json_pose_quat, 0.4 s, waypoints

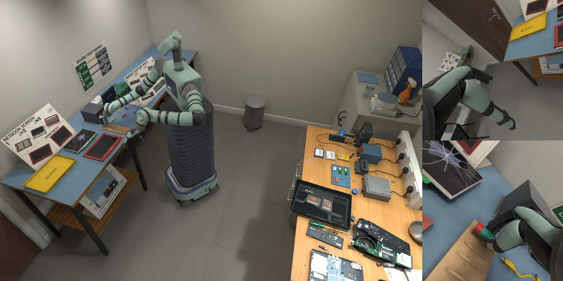R 560 -348 27, 0 0 -100, 62 -79 0, 14, tips 12 26 104, 20 52 106, 5 53 105. L 479 343 343, 0 0 -100, -100 0 0, 81, tips 13 10 103, 18 -89 104, 3 -89 105. Base. Camera 643 1511 1413, -36 -62 -70, -86 52 -2
{"right": {"position": [0.560, -0.348, 0.027], "rotation": [0.001, -0.945, -0.327, -0.001], "gripper": 0.014, "thumb": [0.012, 0.026, 0.104], "index": [0.020, 0.052, 0.106], "middle": [0.005, 0.053, 0.105]}, "left": {"position": [0.479, 0.343, 0.343], "rotation": [0.001, 0.707, -0.707, -0.001], "gripper": 0.081, "thumb": [0.013, 0.010, 0.103], "index": [0.018, -0.089, 0.104], "middle": [0.003, -0.089, 0.105]}, "base": [0.000, 0.000, 0.000]}

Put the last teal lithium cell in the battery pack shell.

{"right": {"position": [0.539, -0.350, 0.073], "rotation": [0.001, -0.904, -0.427, 0.000], "gripper": 0.000, "thumb": [0.013, 0.035, 0.102], "index": [0.020, 0.047, 0.104], "middle": [0.005, 0.049, 0.104]}, "left": {"rotation": [0.000, 0.707, -0.707, 0.000]}}
